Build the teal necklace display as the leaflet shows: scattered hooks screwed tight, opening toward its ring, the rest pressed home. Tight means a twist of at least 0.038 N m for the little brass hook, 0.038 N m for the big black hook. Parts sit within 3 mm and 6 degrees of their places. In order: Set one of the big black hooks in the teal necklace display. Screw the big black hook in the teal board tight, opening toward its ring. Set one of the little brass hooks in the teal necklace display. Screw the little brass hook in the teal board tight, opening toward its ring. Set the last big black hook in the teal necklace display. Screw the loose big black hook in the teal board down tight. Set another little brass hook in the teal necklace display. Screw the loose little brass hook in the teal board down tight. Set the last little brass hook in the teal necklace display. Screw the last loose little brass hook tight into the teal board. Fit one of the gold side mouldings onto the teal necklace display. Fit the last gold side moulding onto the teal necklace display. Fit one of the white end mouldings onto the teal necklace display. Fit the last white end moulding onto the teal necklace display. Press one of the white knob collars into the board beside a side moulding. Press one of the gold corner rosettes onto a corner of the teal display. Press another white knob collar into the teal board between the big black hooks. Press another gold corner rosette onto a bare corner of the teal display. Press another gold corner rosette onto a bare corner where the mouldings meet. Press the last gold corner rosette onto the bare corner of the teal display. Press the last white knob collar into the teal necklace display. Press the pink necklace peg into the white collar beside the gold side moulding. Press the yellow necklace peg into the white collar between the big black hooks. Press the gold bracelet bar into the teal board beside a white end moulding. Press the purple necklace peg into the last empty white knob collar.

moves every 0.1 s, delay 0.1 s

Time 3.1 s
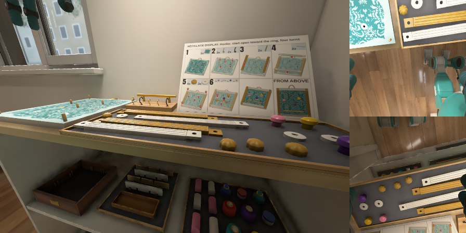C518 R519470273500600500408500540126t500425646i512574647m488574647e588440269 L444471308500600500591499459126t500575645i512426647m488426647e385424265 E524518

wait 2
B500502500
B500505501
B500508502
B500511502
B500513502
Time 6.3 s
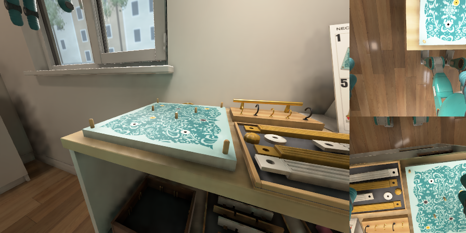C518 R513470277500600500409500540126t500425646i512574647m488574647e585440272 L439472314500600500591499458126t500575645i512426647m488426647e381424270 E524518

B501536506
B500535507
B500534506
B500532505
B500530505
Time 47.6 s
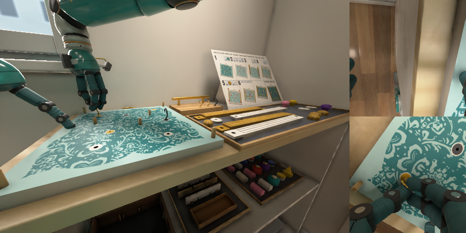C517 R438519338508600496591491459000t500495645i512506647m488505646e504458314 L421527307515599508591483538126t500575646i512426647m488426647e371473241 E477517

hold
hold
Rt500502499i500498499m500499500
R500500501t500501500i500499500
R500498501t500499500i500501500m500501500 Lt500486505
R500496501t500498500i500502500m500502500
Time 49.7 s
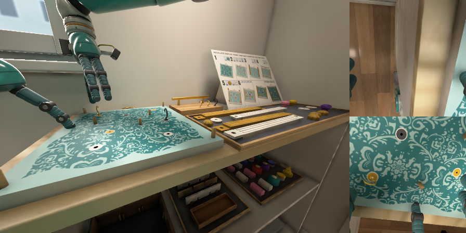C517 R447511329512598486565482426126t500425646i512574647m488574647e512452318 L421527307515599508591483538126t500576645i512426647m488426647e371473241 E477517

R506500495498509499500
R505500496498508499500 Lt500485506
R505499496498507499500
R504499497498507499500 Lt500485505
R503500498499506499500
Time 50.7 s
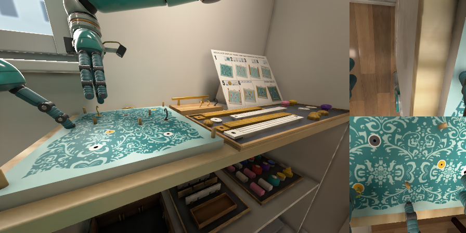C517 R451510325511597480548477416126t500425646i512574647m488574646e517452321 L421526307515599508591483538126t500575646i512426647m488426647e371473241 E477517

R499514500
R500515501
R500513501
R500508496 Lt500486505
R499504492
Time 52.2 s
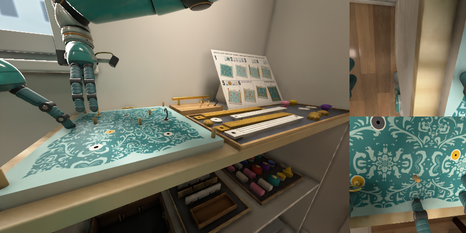C517 R445517324511597480549477416126t500426646i512574647m488574646e511456319 L421527307515599508591483538126t500576645i512426647m488426647e371473241 E477517

R511502504
R511502498
R509501494e511494505 Lt500485505
R505501491t500502501
R500501490t500503501
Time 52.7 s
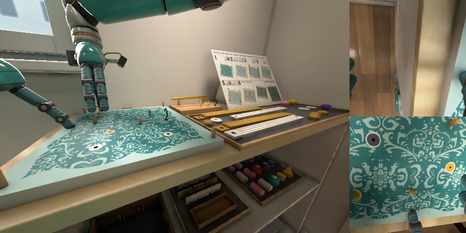C517 R451517324511597480548477415126t500422644i512574647m488574646e517455322 L421526307515599508591483537126t500575646i512426647m488426647e371473240 E477517

R496501490 L499515498
R491500493t500503501
R488501496t500502501
R488501501 Lt500486504
R490501506
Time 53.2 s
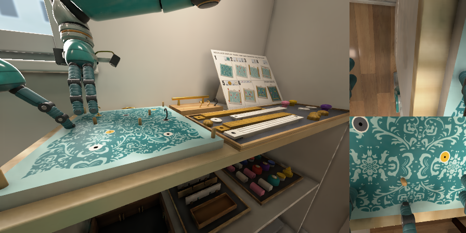C517 R447517320511597480548477416126t500427646i512574647m488574646e515454320 L421527307515599508591483538126t500575646i512426647m488426647e371473240 E477517

R492501510t500498499
R496501513 Lt500486505
R501502513t500497498
R506502512t500497499
R509501508t500497499
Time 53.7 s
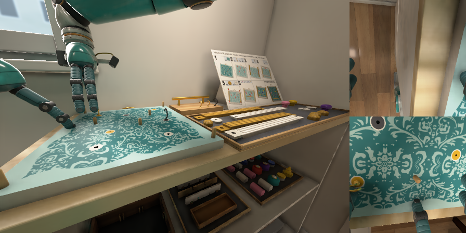C517 R446517325511597480549477416126t500426646i512574647m488574646e511456319 L421527307515599508591483538126t500576645i512426647m488426647e371473241 E477517

R511501504
R511501498 Lt500485505
R509501494
R504501491t500502501
R500501490 Lt500485505
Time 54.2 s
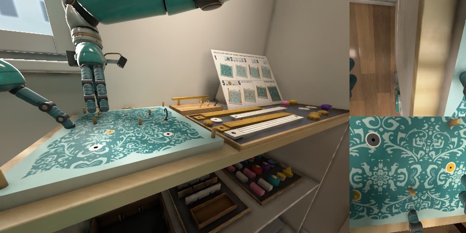C517 R451517324511597480548477415126t500422644i512574647m488574646e517454322 L421527307515599508591483538126t500575645i512426647m488426647e371473240 E477517

R499501494t500503501
Rt500503501
Rt500502501 Lt500485506
hold
R499501500
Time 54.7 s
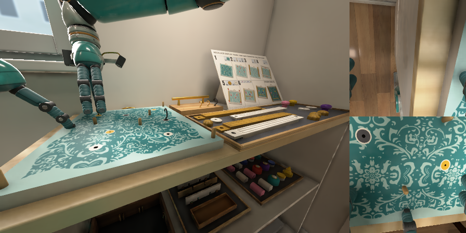C517 R451517322511597480548477415126t500426646i512574647m488574646e518454322 L421527307515599508591483538126t500575645i512426647m488426647e371473240 E477517

R496501497
R492501495
R489501498 Lt500485505
R488501501t500499500
R489501506
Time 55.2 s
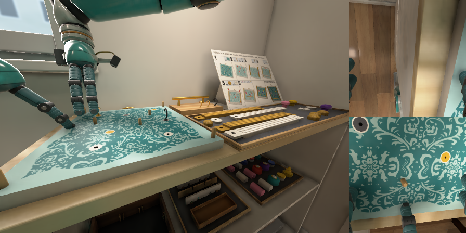C517 R448517320511597480548477416126t500426646i512574647m488574646e515455321 L421527307515599508591483538126t500575646i512426647m488426647e371473240 E477517

R492501510t500498499
R496501513
R501502513t500497498 Lt500486504
R506502511
R510501508
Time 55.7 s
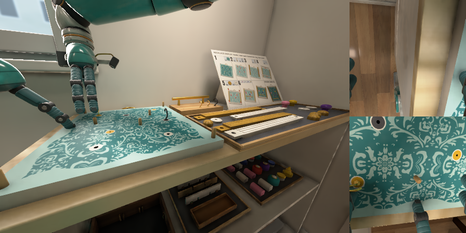C517 R446517325511597480549477416126t500425646i512574647m488574646e511456319 L421527307515599508591483538126t500575645i512426647m488426647e371473240 E477517

R511501504
R510501499
R508501494
R505501490
R500501489t500502501 Lt500485505
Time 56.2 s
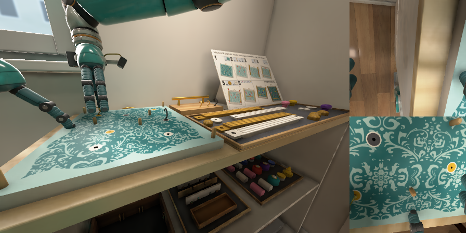C517 R451517324511597480548477415126t500422644i512574647m488574646e517455321 L421527307515599508591483538126t500575645i512426647m488426647e371473240 E477517

R496501490t500503501
R491501493
R488501496t500502501
R488501501
R490501506 Lt500485506
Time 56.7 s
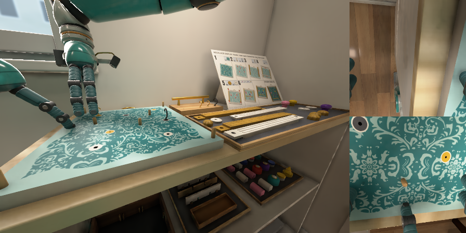C517 R447518320511597480548477415126t500426646i512574647m488574646e515455321 L421527307515599508591483538126t500575645i512426647m488426647e371473240 E477517

R493501510t500499500
R496501513t500498499
R501502513t500497499
R506502512t500497499
R509501508t500497499
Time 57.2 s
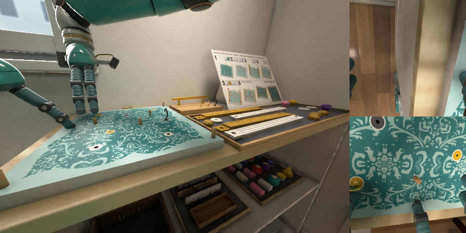C517 R446518325511597480549477416126t500426646i512574647m488574646e511456319 L421527307515599508591483538126t500576646i512426647m488426647e371473241 E477517

R511501504t500498499
R511502498
R509501494 Lt500485505
R506500490t500502501
R502500489
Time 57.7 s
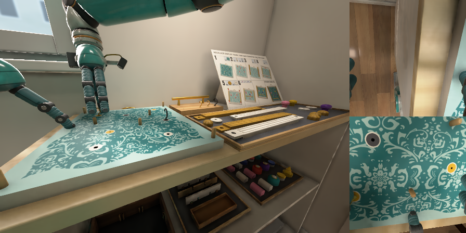C517 R451518324511597480548477415126t500422644i512574647m488574646e517455322 L421527307515599508591483538126t500575646i512426647m488426647e371473240 E477517

R498500493t500503502
R495501497t500504502
R493501498 Lt500486504
R492501499
R493501499
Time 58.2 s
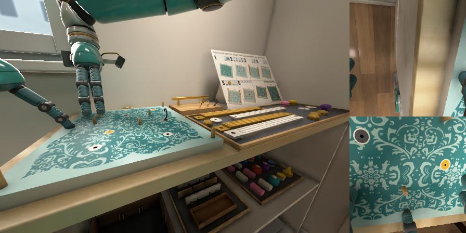C517 R451518322512597480547477415126t500427647i512574647m488574646e517455322 L421527307515599508591483538126t500575646i512426647m488426647e371473240 E477517

R494501499t500498499
R494501499t500497498 Lt500487505
Rt500496498
Rt500495498
Rt500494498
R496501499t500493497
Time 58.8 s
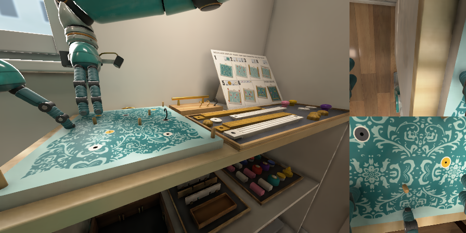C517 R450518322512597480546477414126t500429647i512574647m488574646e516455321 L421527307515599508591483538126t500575645i512426647m488426647e371473240 E477517

R500500502
R504499505t500493497
R503493508t500493497
R500487509 Lt500485505
R498486507t500501500
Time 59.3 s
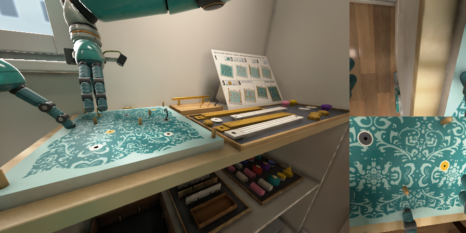C517 R451515323511597480548477415126t500422644i512574647m488574646e518454322 L421527307515599508591483538126t500576645i512426647m488426647e371473240 E477517

R497490506t500503501
R498495505t500504502
hold
hold
hold
R506499505t500509500i500491500m500491500
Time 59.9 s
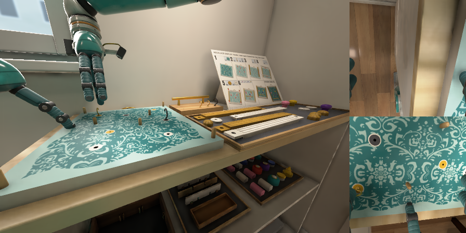C517 R451511325511597480548477416126t500425646i512574647m488574646e517452321 L421527307515599508591483538126t500575645i512426647m488426647e371473240 E477517

R514497509501499501500t500512500i500488500m500487500
R526497515502498501500m500488500 Lt500485505
R535498520502497501500t500509499i500490499m500489500e536491512
R540499524502497501500t500507500i500490500m500488500
R542500525502497502500t500506500i500489500m500488500
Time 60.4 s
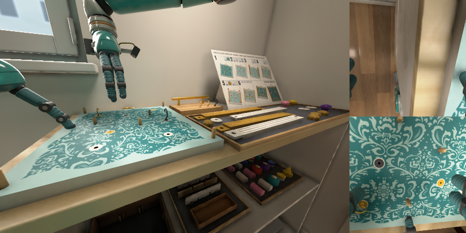C517 R461510331510598483551480416106t500437646i512561647m488560647e528450325 L421527307515599508591483538126t500575645i512426647m488426647e371473240 E477517

R544502524502497501500t500506500i500489500m500488500
R543500524503497501500t500507500i500489500m500488500
R543500525503497501500t500507500i500489500m500488500
R543500525502498502500t500508500i500489500m500488500
R543501525502498502500t500509500i500488500m500488500
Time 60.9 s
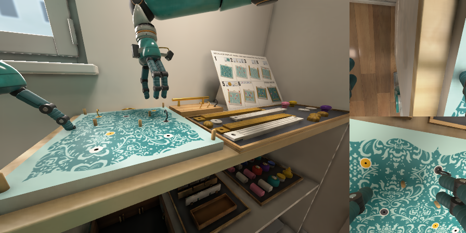C517 R485509342508599489557486419082t500447646i512547647m488544647e554448330 L424526306515599508590483539126t500575645i512426647m488426647e375472238 E477517

R542501524502497501500t500509500i500488500m500488500
R542501524502497501500t500509500i500488500m500488500 Lt500485505
R543501524502497501500t500509500i500488500m500488500e534498492
R543501525502497501500t500512500i500487500m500488500e531497491
R543500524503497502500t500512500i500487500m500489500
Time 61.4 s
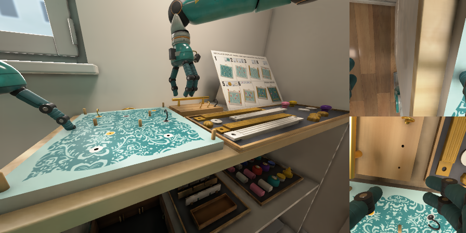C517 R511509357505600493562492422050t500460646i512528647m488525647e575448328 L424526306515599508590483539126t500575645i512426647m488426647e375473238 E477517

R543500525503497502500t500512500i500494500m500494500
R543501524502497501500t500513500i500494500m500496500
R540501524502497501500t500513500
R538501522502497502500t500504498i500494498m500495498
R529501517t500514494i500487495m500488495
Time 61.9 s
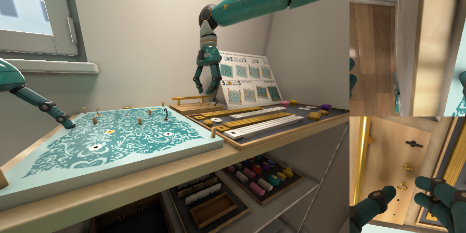C517 R533509369502600498566498424020t500479646i512516647m488515647e588449320 L421527307515599508591483538126t500575645i512426647m488426647e371473240 E477517

R519501512501499500500t500504499i500497499m500498499
R509501506t500512497i500493498m500494498
R503501503501500500500t500515494i500491496m500491496
Rt500497502i500505502m500506502
R499501501i500508503m500508503
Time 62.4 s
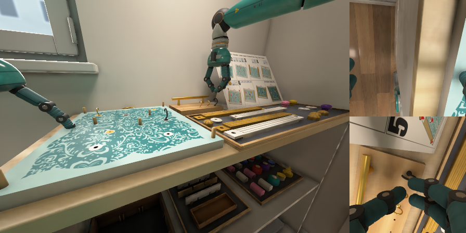C517 R542509374500600500567500426000t500492642i512506644m488506643e592449318 L421527307515599508591483538126t500575645i512426647m488426647e371473240 E477517

R499502500 Lt500485506
R499506499499500500500
R499510498
R498514498 Lt500484505
R499515499
